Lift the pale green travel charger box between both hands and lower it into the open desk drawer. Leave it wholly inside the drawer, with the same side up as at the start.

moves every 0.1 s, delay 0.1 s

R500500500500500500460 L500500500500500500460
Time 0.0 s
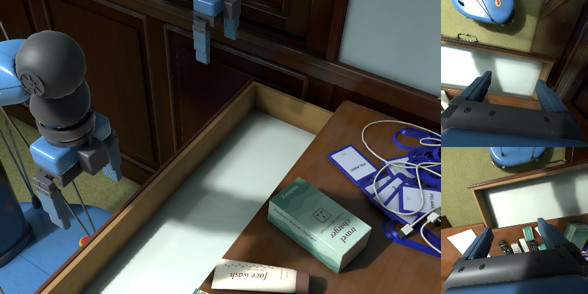C545 R450648372500600500555500583094e378612400 L496660484500600500556500583094e419618500

R504499501500500499460 L503498496499500500460
R511497503500500497460 L508495489498501499460
R522494505500501495500 L515491480496503498500
R532491506501502492460 L523487472493504498500
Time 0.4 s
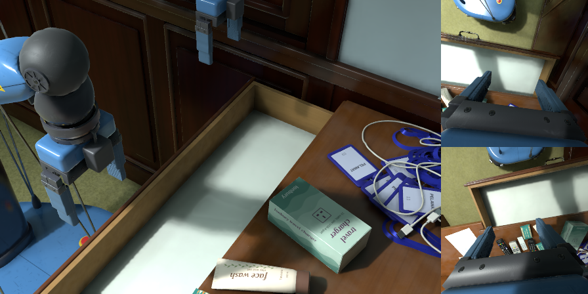C545 R453647373503600500556498583080e379612400 L498658480501600498557501582088e421618499

R540489507501502490460 L528484465491504498460
R544489509501502490460 L531482460491505498460
R545488509500502489460 L533481458491505497460
R546487509500502488470 L533480458490505497463
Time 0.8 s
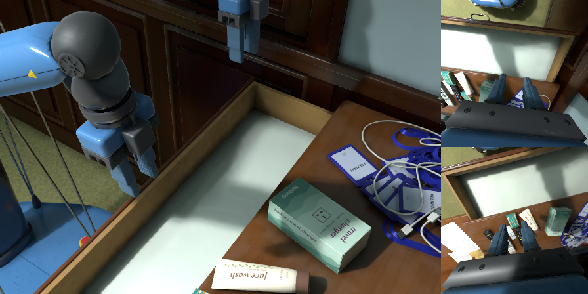C545 R471642376517599501557490581023e387608399 L511651464503599485563509577030e433615495

R546487510501501488500 L532480459490505497500
R545486510501501489500 L532480458490505497500
R545486509501502489500 L532480458490505497500
R546487509501502489500 L532480459491504497500
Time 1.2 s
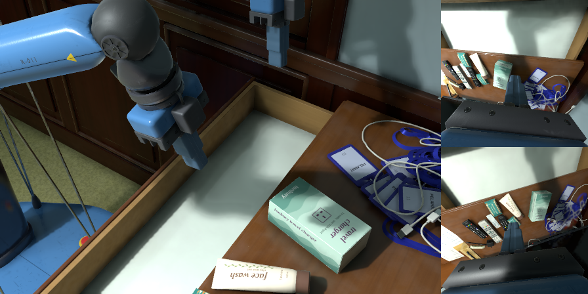C545 R494636381535594501557478579000e398601399 L527642443506595469570519569000e450605487

R546487509500502489500 L532480458491504497500
R546486509500502489500 L532479458491505497500
R545486509501502489500 L532479459491505496500
R545486509501502490500 L532480459491504496500
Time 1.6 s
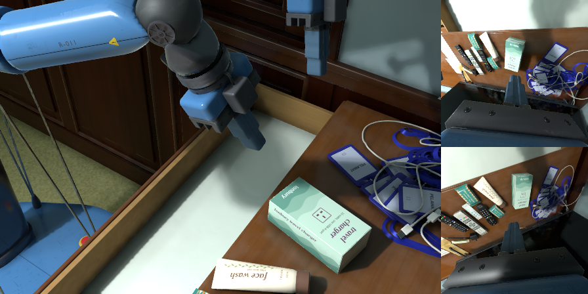C545 R515630385549587501555469577000e408592400 L541633424507590456575524561000e464593479

R540487508500501491500 L529482464492503497500
R532490507500501493500 L523485471494503498500
R522493505500501495500 L516489479496502499500
R514495502500501497500 L510493488498501499500
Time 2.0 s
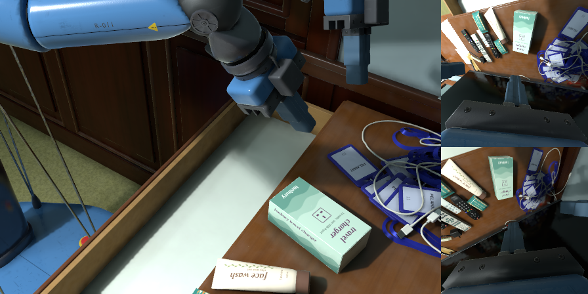C545 R528627388557582500553463576000e415584401 L551627411507585448578528556000e472582474

R506497501500500498500 L505496494499500499500
hold
R500499500
hold
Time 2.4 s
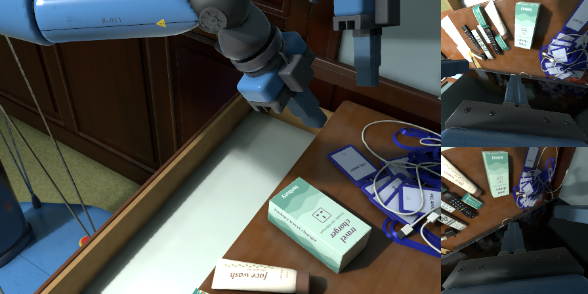C545 R531625388559581500552462576000e418581401 L553625409507585447579528555000e475576472

R500500500
R499502500 L500501501
R499505500e499506500 L500505500e500506501
R500509500e500511500 L500510500e500511500
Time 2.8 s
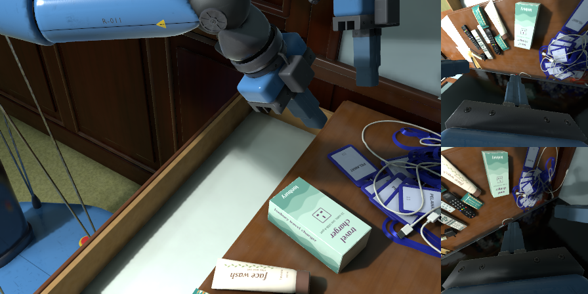C545 R531626388559581500552462576000e417581401 L553626409507585447579528555000e475577472

R500514500e500515500 L499514500e500516500
R500518500e500518500 L500518500e500519501
R500523500e500521500 L500523500e500521501
R500526500e500522500 L500526500e500522501
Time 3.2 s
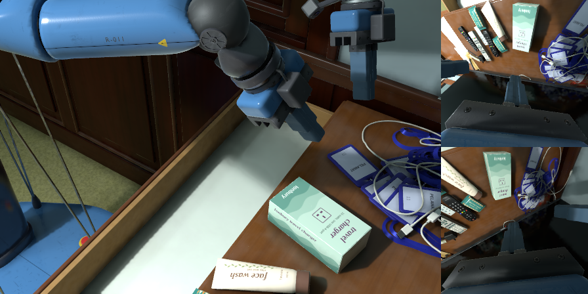C545 R531635388559581500552462576000e418590401 L553635409507585447579528555000e475585472

R500524500e500522500 L500524500e500522501
R499523500e500522500 L500522500e500522501
R499521500e500522500 L500520500e500522501
R499520500e500522500 L500520500e500522501
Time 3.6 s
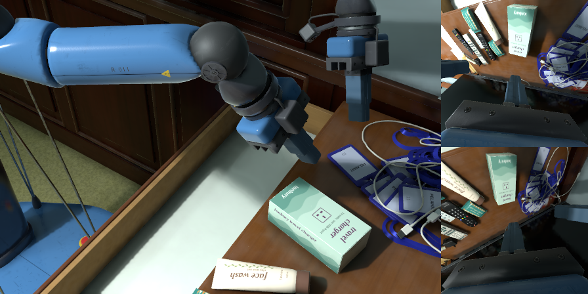C545 R531645388559581500552462576000e418598401 L553644409507585447579528555000e475593472

R500522500e500522500 L500522500e500522501
R500523500e500522500 L500523500e500523501
R500522500e500522500 L500522500e499523501
R500521500e500522500 L499521500e499523501
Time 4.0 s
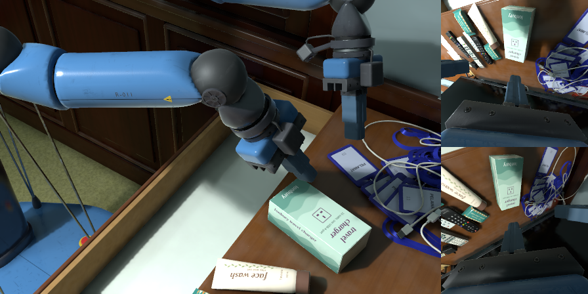C545 R531656388559581500552462576000e418610401 L553656409507585447579528555000e475605472

R499521500e500522500 L499521500e499522501
R499520500e500521500 L500521500e500521501
R499520500e500521500 L500520500e500521501
R500519500e500521500 L500519500e500521501
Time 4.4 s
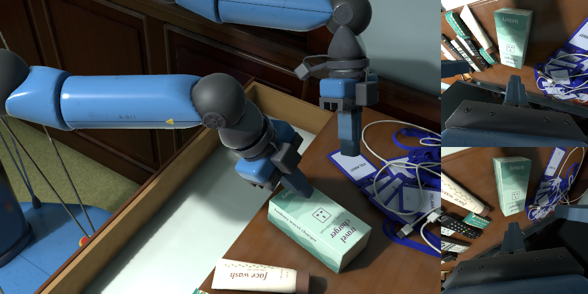C545 R531664388559581500552462576000e417617401 L553664409507585447579528555000e475612472

R500521501e500521500 L500520501e500522501
R500521501e500521500 L500521501e500522501
R500521500e500521500 L499521500e500522500
R500521500e500521500 L499521500e500522500
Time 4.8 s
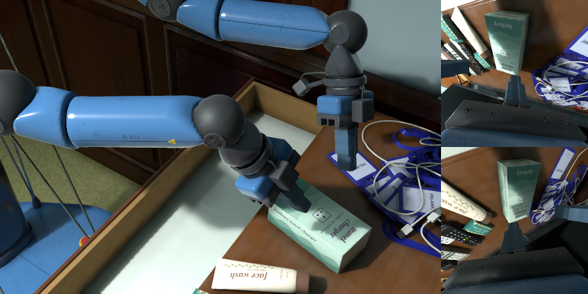C545 R531674388559581500552462576000e418627401 L553673409507585447579528555000e475622472

R499520500e500521500 L500521500e500521500
R499517500e500521500 L500518500e500521500
R500514500e500520500 L500513500e500521500
R500509500e500513500 L500508500e500514500
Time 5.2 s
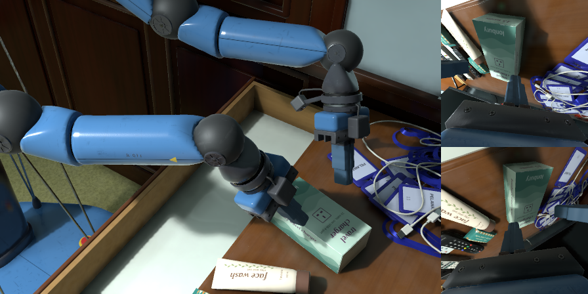C545 R531683388559581500552462576000e418638401 L553682409507585447579528555000e475634472

R500503500 L499504500
hold
hold
hold
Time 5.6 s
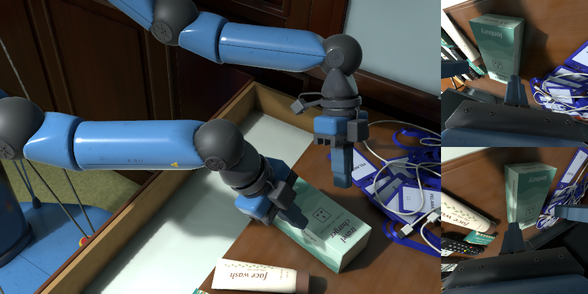C545 R531683388559581500552462576000e418639401 L553683409507585447579528555000e475635472

hold
R500508501 L500507500
R501515502 L499515499
R501520502 L498520499
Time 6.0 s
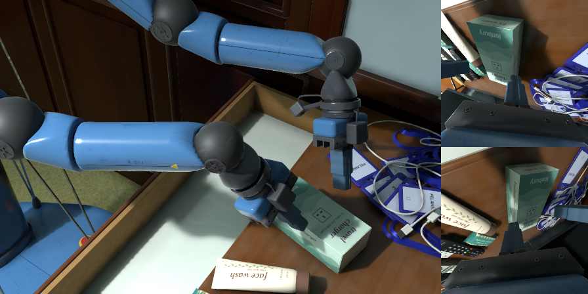C545 R531687388559581500552462576000e418639401 L553687409507585447579528555000e475635472

R502521502 L498521499
R503518504 L497518497
R505513505 L495513495
R505507506 L494507495
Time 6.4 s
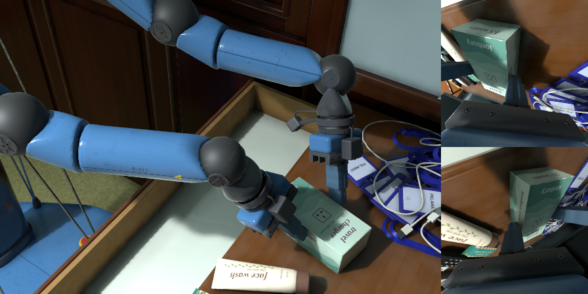C545 R533694390559581500552462576000e419638401 L552694408507585447579528555000e475635471

R504502506 L494503495
R504501506 L494503495
L494503495
hold
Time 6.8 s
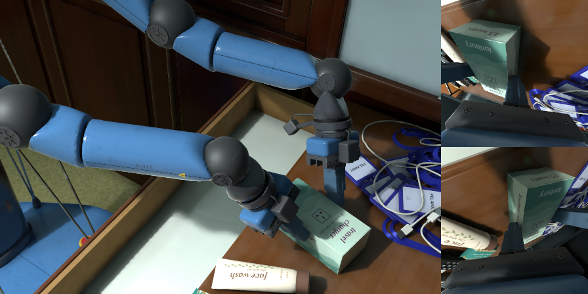C545 R533695390559581499553463576000e421634402 L551694407509585448578527556000e474636471

hold
R503499505 L494501495
R503493505e502489501 L495494495e499492499
R503483505e501481501 L495485495e500483499
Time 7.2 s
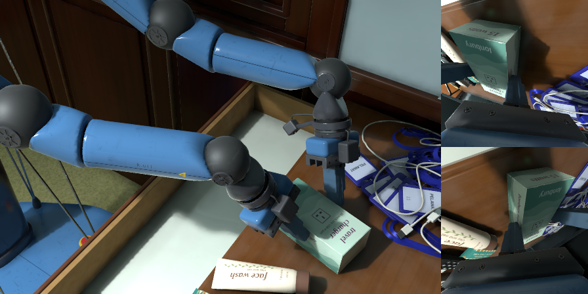C545 R533695390558581499553463576000e421634402 L551694407509585448578527556000e473637471

R503473505e501478501 L495476495e499479499
R502472505e500480501 L493475496e499481499
R502475505e500480501 L494477496e499481499
R503478505e501479501 L495481495e500480499
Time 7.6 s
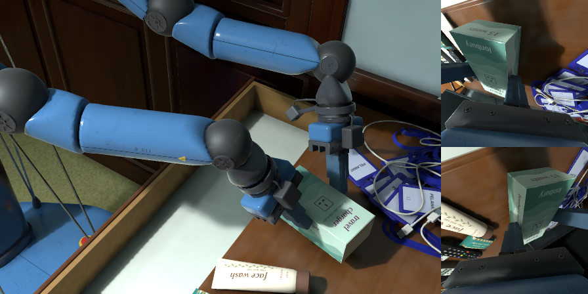C545 R533685390558581499553463576000e421627402 L551684407509585448578526556000e473629471

R503484505e502478501 L495487495e500479499
R503491504e502483501 L495494495e500485499
hold
hold
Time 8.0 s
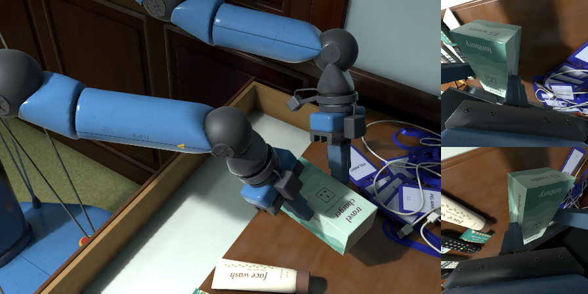C545 R533681390558581499553463576000e421618402 L551680407509585448578527556000e473621471

hold
hold
R496497510 L488500500
R488497515501500498500 L480500505498502501500
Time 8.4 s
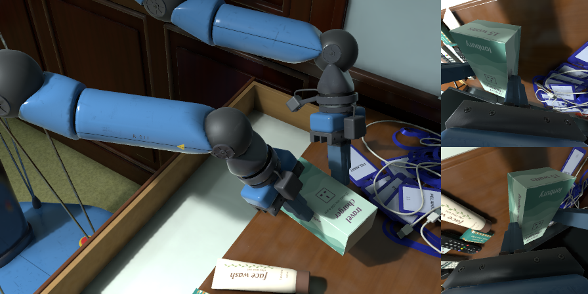C545 R532681391558581499553463576000e420621403 L550680408509585448578527556000e472623472

R478497522501501498500 L470500511498503501500
R469496527501501499500 L462499516499503501500
R463497531501501499500 L456500521499503501500
R461498533501501498500 L453500522499504502500
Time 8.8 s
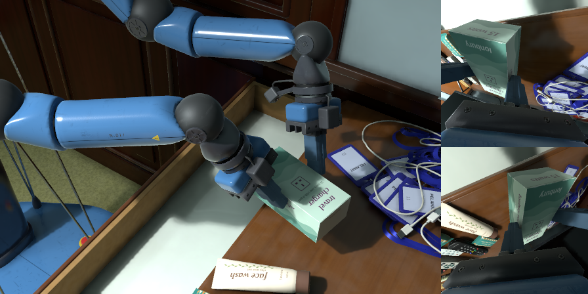C545 R521680398558582497555464575000e409635406 L539680415508585448579526555000e463636477

R459499534501501498500 L452501523499504502500
R460498533501501499500 L452501523499504502500
R460499533501501499500 L452501523
R461500533502501498500 L453502523498504502500
